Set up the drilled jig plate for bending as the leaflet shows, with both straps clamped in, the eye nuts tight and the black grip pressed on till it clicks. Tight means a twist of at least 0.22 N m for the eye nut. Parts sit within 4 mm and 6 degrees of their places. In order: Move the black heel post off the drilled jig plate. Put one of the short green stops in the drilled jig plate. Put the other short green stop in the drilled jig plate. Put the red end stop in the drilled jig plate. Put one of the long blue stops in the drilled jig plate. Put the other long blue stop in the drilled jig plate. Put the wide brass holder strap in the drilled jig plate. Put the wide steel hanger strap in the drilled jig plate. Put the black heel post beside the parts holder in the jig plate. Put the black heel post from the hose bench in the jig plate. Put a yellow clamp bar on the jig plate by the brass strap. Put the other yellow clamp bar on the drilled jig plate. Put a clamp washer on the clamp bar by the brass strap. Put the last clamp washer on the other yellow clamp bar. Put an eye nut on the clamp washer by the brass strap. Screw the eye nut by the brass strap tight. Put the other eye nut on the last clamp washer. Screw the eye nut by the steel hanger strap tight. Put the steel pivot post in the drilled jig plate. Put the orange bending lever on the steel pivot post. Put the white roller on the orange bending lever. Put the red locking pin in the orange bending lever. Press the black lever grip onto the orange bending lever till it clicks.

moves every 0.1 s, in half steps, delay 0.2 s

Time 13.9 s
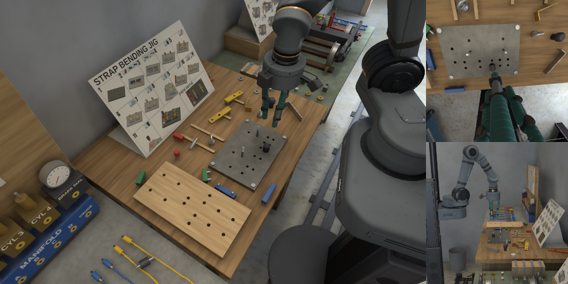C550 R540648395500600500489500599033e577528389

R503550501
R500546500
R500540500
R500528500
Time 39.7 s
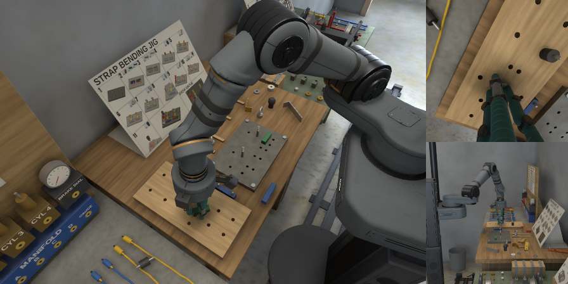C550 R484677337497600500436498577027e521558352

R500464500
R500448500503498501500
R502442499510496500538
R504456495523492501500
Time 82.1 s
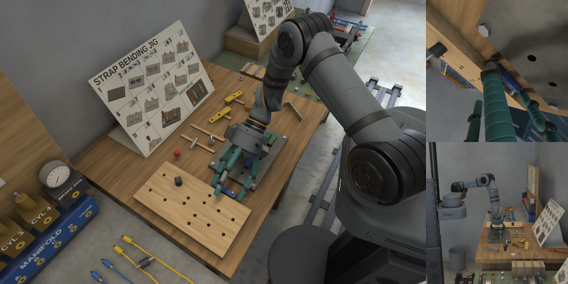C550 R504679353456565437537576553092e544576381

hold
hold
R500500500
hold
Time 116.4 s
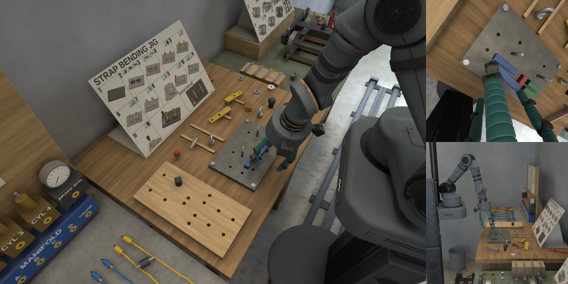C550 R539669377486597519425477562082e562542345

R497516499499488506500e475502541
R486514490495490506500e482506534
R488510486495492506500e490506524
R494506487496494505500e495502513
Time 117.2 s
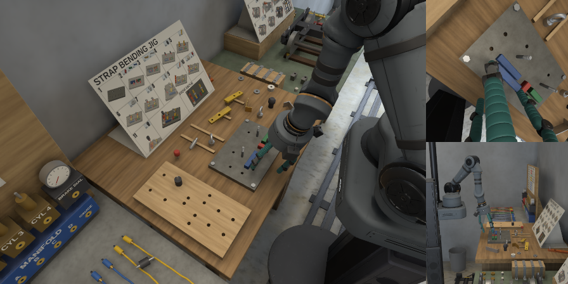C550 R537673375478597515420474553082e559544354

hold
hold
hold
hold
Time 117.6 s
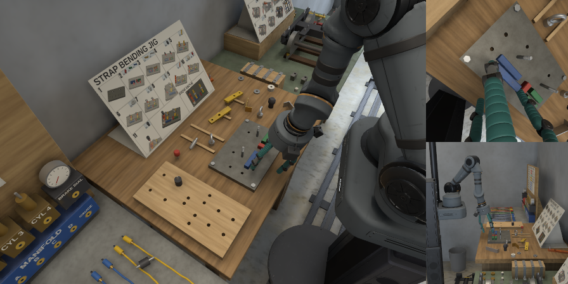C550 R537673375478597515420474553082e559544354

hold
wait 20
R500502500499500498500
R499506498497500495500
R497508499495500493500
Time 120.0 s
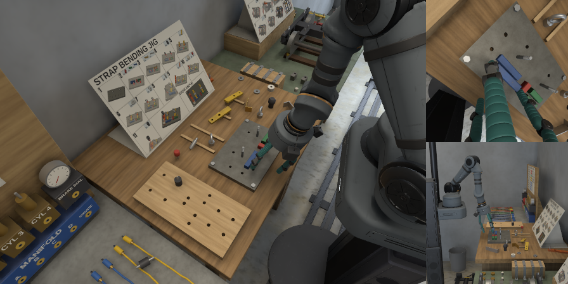C550 R537674375479597514419475554082e558545354

R498508501495500493500
R500510500
R502510499
R502508499500500500500
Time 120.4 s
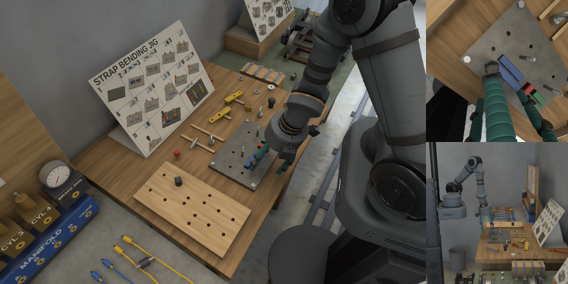C550 R537676375483598511418480554082e555546356

R502508499
R502512499
R502510499
R502506499
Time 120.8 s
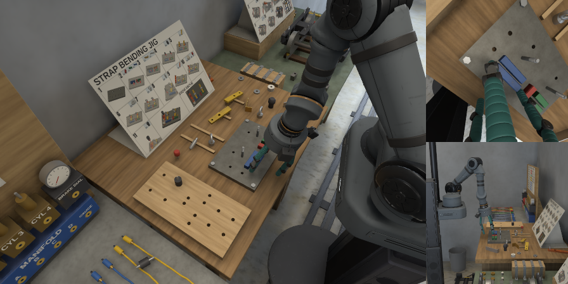C550 R537678375483598511418480554082e555548357

R502504499
hold
hold
R500500500
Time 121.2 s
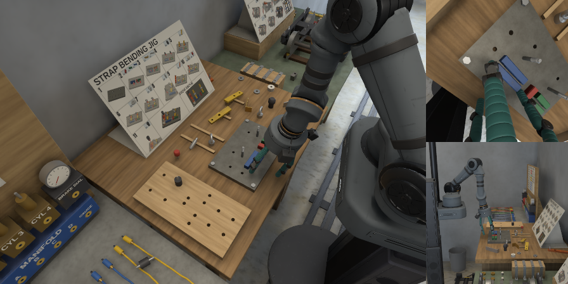C550 R537679375483598512418479554082e555549357

hold
hold
hold
hold
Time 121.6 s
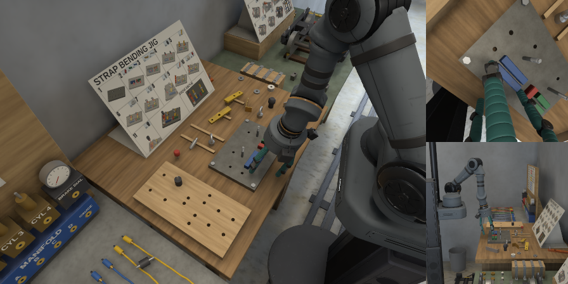C550 R537679375483598511418480554082e555548357

R500500500500500500500
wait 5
R502500499500500500514
R502500499500500500507
hold
hold
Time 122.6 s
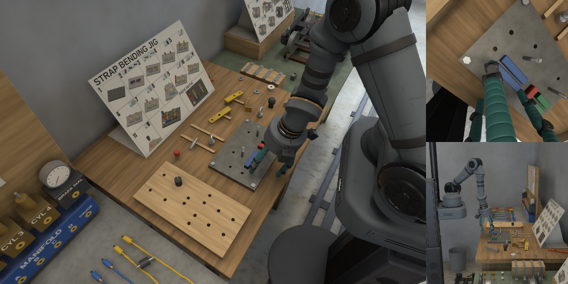C550 R537679375483598511418480554089e555549357

R498498501
R500484500499502498500
R500468500501504497460
R501456502502510496460
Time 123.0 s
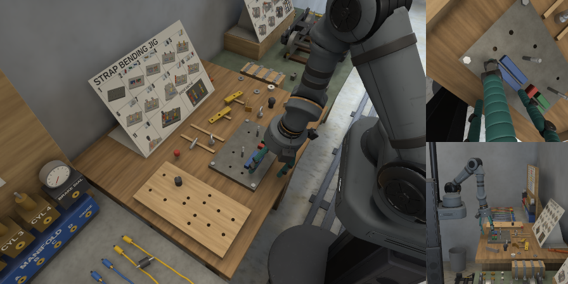C550 R537676375484598511419480555088e555547357

R503452501504518492460
R502458499504518492460
R500468500504514495460
R499482503503508498465
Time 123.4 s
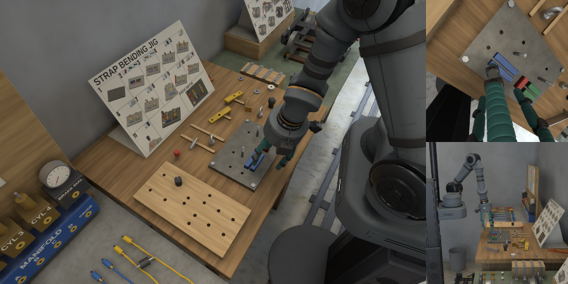C550 R537667375489598515424482563061e556539348

R500496500
hold
hold
hold
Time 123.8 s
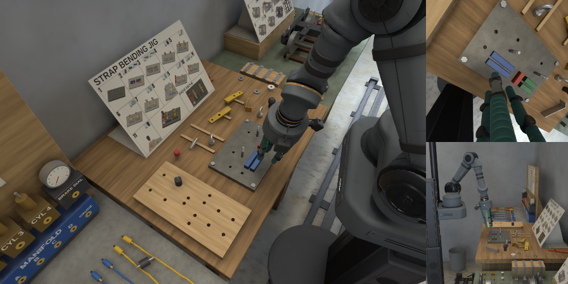C550 R537665375491598517426482565026e557538344

hold
R501496502
R498484511499502498500
R496474522497504499500
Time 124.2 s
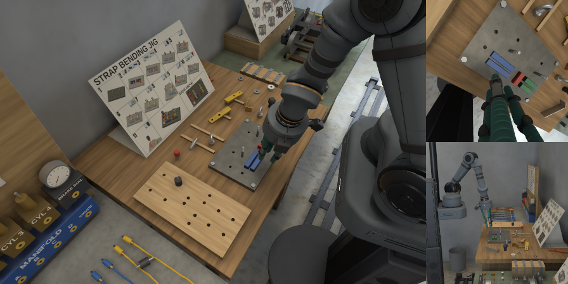C550 R537665375491598517426482565026e557538345

R492486537496508501500
R492502552496510501500e469492568
R494506555494510502500
R494506562494512502500e496516544
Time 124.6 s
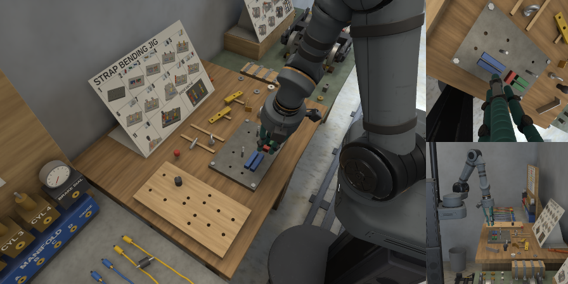C550 R536661385493599515431484570026e551533354

R487508587491518501500e500532546
R479508610489524502500
R480508623491524501500
R482512625492524498500
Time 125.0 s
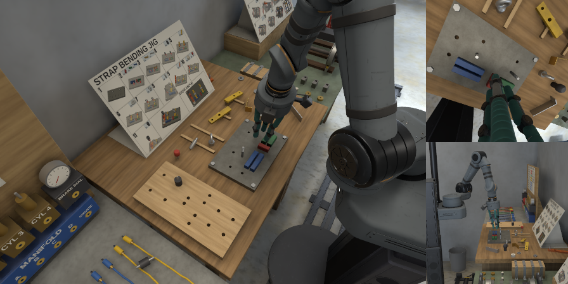C550 R534663402495599511440488579026e548538368

R484510621492524498500
R484508618494526499500
R484510618494526499500
R485510615494524499500
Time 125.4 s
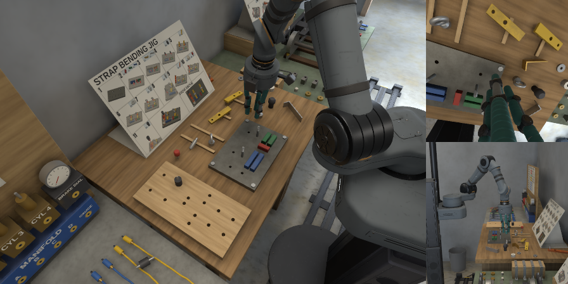C550 R530665432499600503459496591026e544547389

R486510602496520501500
R490510580497516499500
R494518548500510500500
R496528522
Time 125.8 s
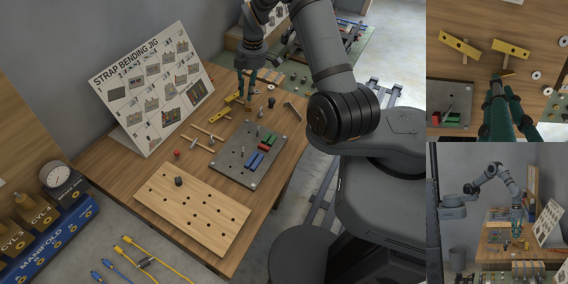C550 R527668452501600499472501596026e541557408

R498524508503502501500
R499514503
R500508500
R499506498
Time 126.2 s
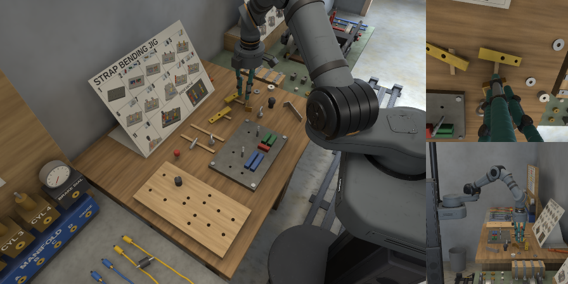C550 R527672454500600499473501596026e540561411

hold
R500500500
hold
hold
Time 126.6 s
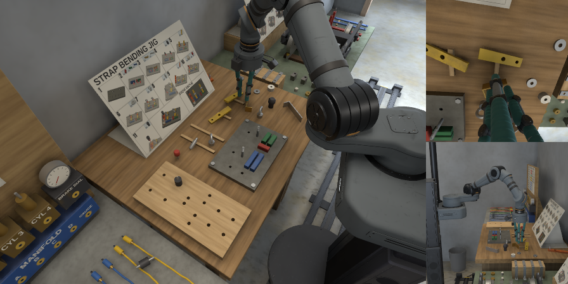C550 R527673454500600500473500596026e540561411

R511514495500498500500
R522528492500496500500
R518532495e507522503
R508528497
hold
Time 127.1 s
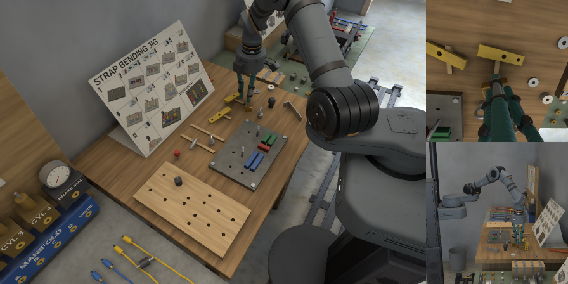C550 R530678453500600499472501596026e542564412

R500504500
hold
R500500500500500500474
R500500500
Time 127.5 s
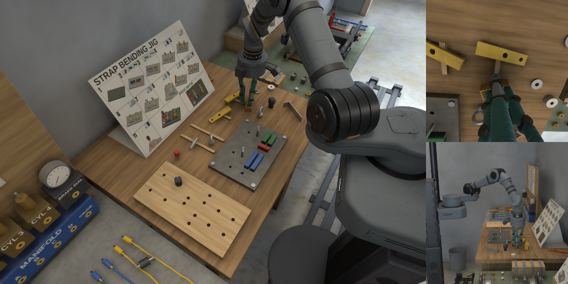C550 R530680453500600500472500596026e541565412

hold
hold
hold
hold
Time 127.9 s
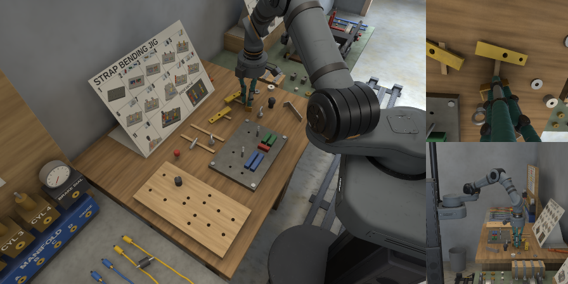C550 R530680453500600500472500596009e541565412

hold
hold
hold
hold
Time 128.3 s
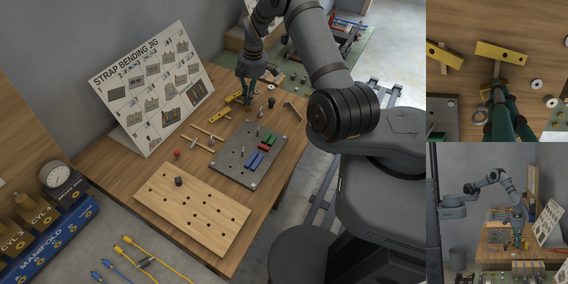C550 R530680453500600500472500596008e542565412

R500480500
R500458500
R502448496500504500500
R503448493500514500500
R503462483498534501500
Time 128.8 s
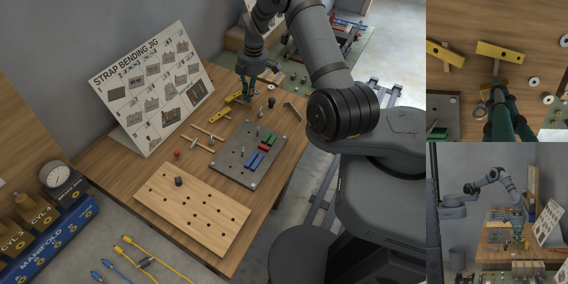C550 R530674453500600500472500596008e542560409

R505480472497554499500
R508488463499574498500
R510490454499588498500
R512490450500594500500
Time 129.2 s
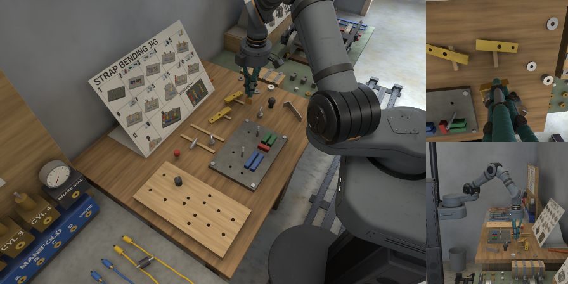C550 R531667448500600500504500600008e544555403

R512492450499596498500
R512492450499596498500
R511492453499598498500
R512490450497598499500e509488457
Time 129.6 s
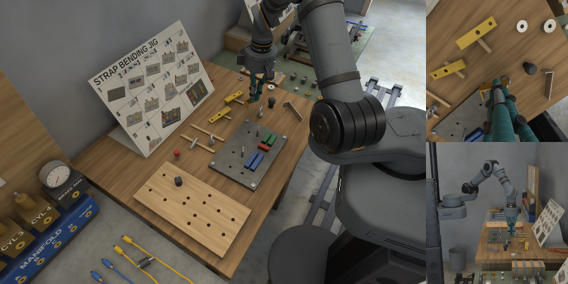C550 R534665437499600500569500572008e545550394

R512490450498598501500
R512490450499596498500
R510490452499596498500
R510492452499596498500
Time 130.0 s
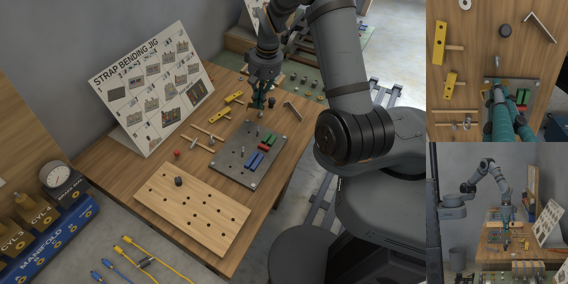C550 R537662425499600500600501496008e548547385

R512492450499598498500
R513490452499598498500
R511490453499596498500
R510492454499590498500
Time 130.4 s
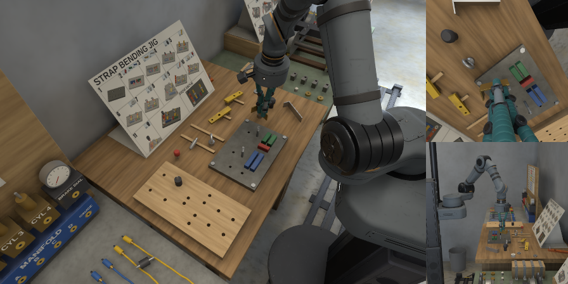C550 R539661414500600501570501429008e550543376

R509494457499584498500
R509496464500572500500
R507500471500558500500
R504518481499538498500
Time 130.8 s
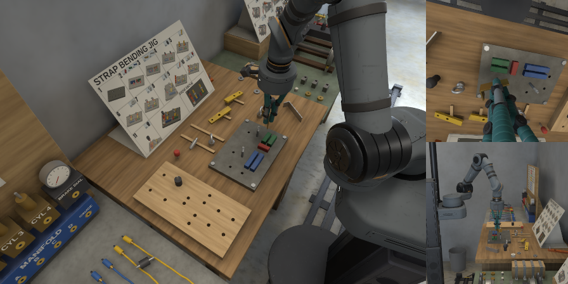C550 R541659405500600501514501401008e552539369

R503538491499522498500e496522512
R501544497500510500500e497528517
R502536499
R502526499
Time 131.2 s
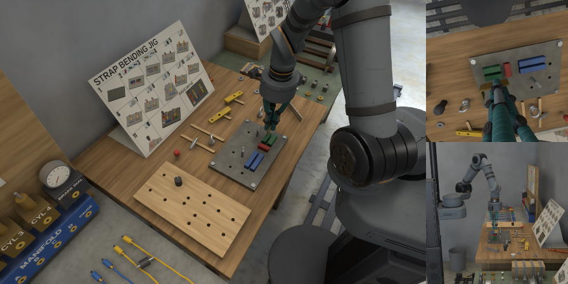C550 R542665402501600500494500400008e552543371

R500516500500500500500
R500508500
R500504500
hold
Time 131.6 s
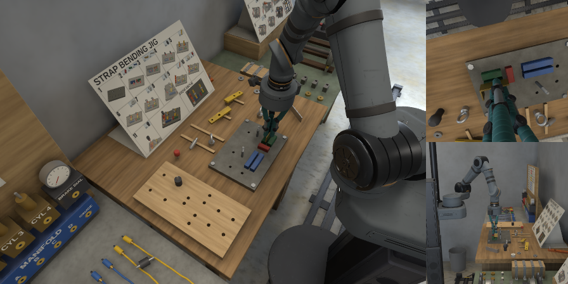C550 R542670402500600500494500400008e551546373

hold
R500502500
R500506500
R502508499
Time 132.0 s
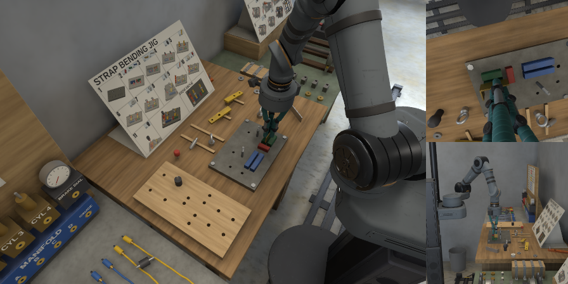C550 R542671402500600500494500400008e551546373

R502510499
R502510499
R500510500
R500510500
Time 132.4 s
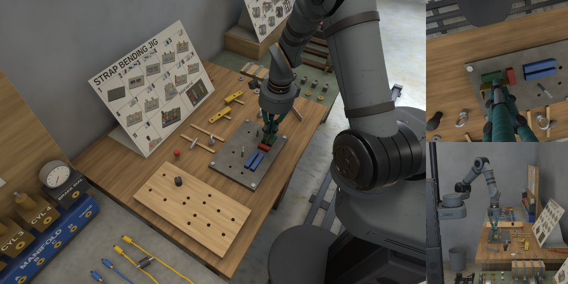C550 R542673402500600500494500400008e551547374

R500510500
R500510500
R500510500
R500510500
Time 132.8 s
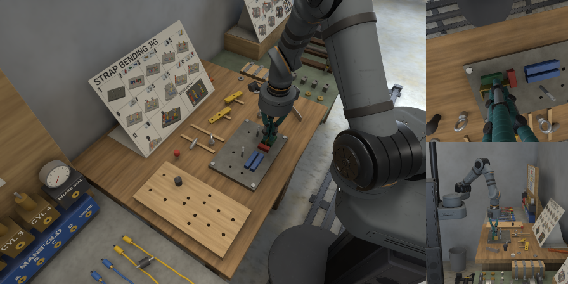C550 R542675402500600500494500400008e550549376

R500506500
R500500500
hold
hold
